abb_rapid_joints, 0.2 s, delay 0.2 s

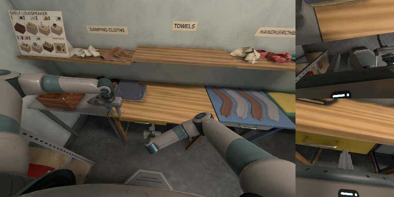R joints 55 7 -126 95 -5 -89 126, 542 4 682, 82 0 -57, -1 -100 0, 0. L joints 87 52 -108 121 78 -74 70, 497 269 892, 0 0 -100, -1 -100 0, 38. Torso joints 764. Base. Camera 135 10 1487, 67 7 -74, 10 -100 0
T_ROB_R: MoveAbsJ [54.8,7.3,-125.8,94.7,-4.7,-89.3,126.0], vmax, fine, tool0;
T_ROB_R: g_MoveTo 0.0;
T_ROB_L: MoveAbsJ [86.8,52.4,-107.5,120.7,77.6,-73.9,70.1], vmax, fine, tool0;
T_ROB_L: g_MoveTo 38.1;
Set_torso [763.6];
Set_base [0.0,0.0,0.0];

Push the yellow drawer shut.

T_ROB_R: MoveAbsJ [55.2,10.3,-125.0,108.4,0.1,-95.9,124.6], vmax, fine, tool0;
T_ROB_R: g_MoveTo 22.7;
Set_base [-0.2,-0.1,0.0];
